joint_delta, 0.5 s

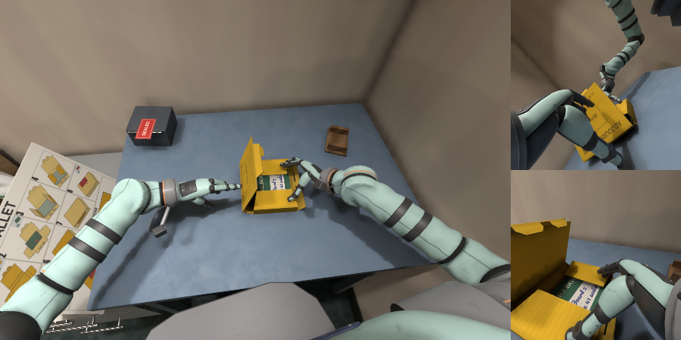R joints -1 45 -18 113 53 -40 63, 424 -225 822, 14 66 -73, 98 -20 1, 81, tips 14 -17 99, 18 94 102, 3 96 102. L joints 32 24 -41 84 127 -57 -67, 409 -48 851, -2 -68 -74, 1 74 -68, 61, tips 13 11 103, 13 -89 104, 5 -37 62. Torso joints 273. Base. Head -17 50. Camera 113 -24 1389, 54 -19 -82, -29 -96 3

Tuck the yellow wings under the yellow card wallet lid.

R501500499498502502499500t499501500i500503498m500499500 L516462501452508490478499t501499500i500501500m500500500 B500500500 E501500
